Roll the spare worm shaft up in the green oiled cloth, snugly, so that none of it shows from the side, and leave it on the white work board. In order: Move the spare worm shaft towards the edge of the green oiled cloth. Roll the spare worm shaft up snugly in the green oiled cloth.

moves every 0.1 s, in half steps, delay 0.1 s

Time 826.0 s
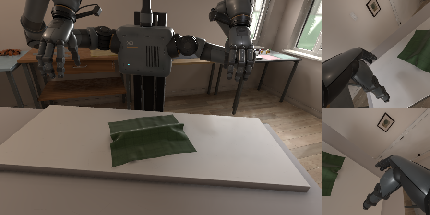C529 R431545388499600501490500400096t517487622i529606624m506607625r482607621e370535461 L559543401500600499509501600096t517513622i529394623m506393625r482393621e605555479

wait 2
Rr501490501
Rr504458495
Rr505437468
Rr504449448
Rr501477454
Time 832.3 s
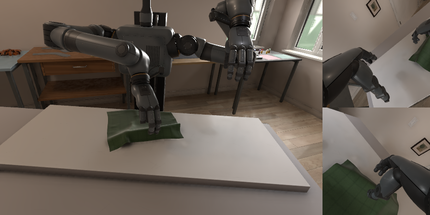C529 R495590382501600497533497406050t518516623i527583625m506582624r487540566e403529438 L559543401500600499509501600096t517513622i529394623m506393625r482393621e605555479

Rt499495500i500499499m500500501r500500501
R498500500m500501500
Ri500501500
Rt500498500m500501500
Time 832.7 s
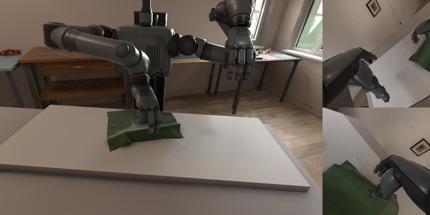C529 R495590381502600496533496406050t517514623i527581624m506580625r487540566e403530438 L559543401500600499509501600096t517513622i529394623m506393625r482393621e605555479

R500508500
R502522500
R502532500
R500536498498500502500
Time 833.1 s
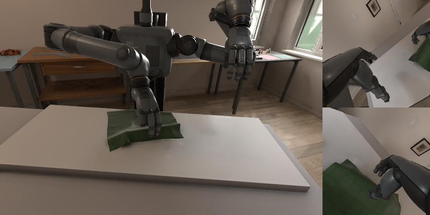C529 R495593381502600496533496406052t517513623i527581624m506581625r487540567e403531438 L559543401500600499509501600096t517513622i529394623m506393625r482393621e605555479

R500532498
R500524500
R500514500
hold
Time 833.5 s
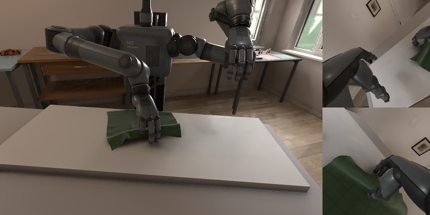C529 R495598381501600495533495406053t516511623i527581624m506581625r487540567e404533437 L559543401500600499509501600096t517513622i529394623m506393625r482393621e605555479

hold
Rt501501501
Rt501506500i499494500m500494500
Rt500512500i499489500m500489500
Ri499488500m500488500
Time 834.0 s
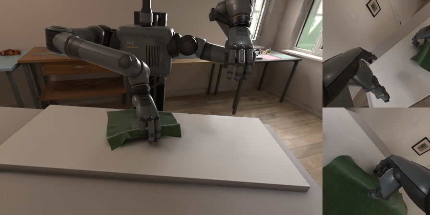C529 R495598381501600496533496406049t516512624i526578624m506578625r487540567e404533437 L559543401500600499509501600096t517513622i529394623m506393625r482393621e605555479

Rt501504500i499489500m500488500
Rt501497500i499489500m500488500
Rt501506499i500499500m500497499
Rt502523495i499493497m500493496r500500498
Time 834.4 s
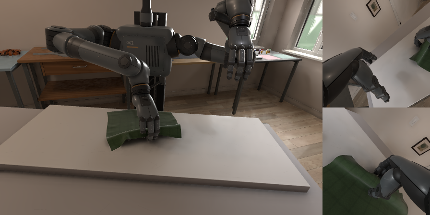C529 R495598381501600496533496406031t516516623i525563625m506563625r487540567e404533437 L559543401500600499509501600096t517513622i529394623m506393625r482393621e605555479

Rt504538489i499487495m500488493r500500497
Rt504539487i499485495m500485493
R500506498r500500497
Ri499484495m500483493r500500497
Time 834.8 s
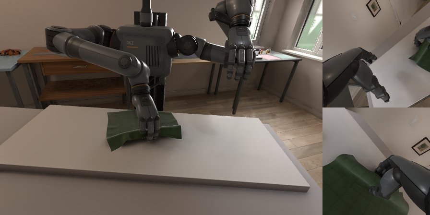C529 R495599381501600496533496406025t516522623i525563624m506564624r487540564e404533437 L559543401500600499509501600096t517513622i529394623m506393625r482393621e605555479

Rt505537487m500482493
Rt505538486i499482494m500481492r500500497
R500504498m500480492
R500500498t505539486i498481494r500501497
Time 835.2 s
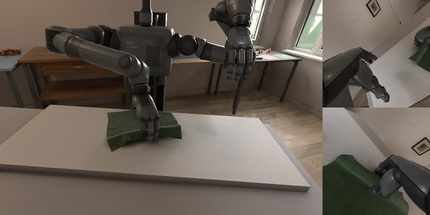C529 R495599381501600495533495406024t516523623i525563624m506564624r487540560e404533437 L559543401500600499509501600096t517513622i529394623m506393625r482393621e605555479

R500492498i498481493
R500482498m500479491r500501498
R501464490500502498500t505539485i498480492m500478490r500501498
R503442479500504498500t505540485
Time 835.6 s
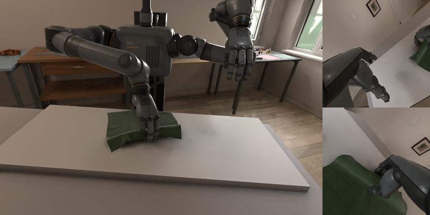C529 R495597380501600496533496406024t516523623i525563625m506565626r487542557e404533437 L559544400500600499509501600096t517513622i529394623m506393625r482393621e605555479

R502424467500508500500r500501499
R501414451500512500500
R502408437500518500500m500477489
R498406430500522500500i498479492
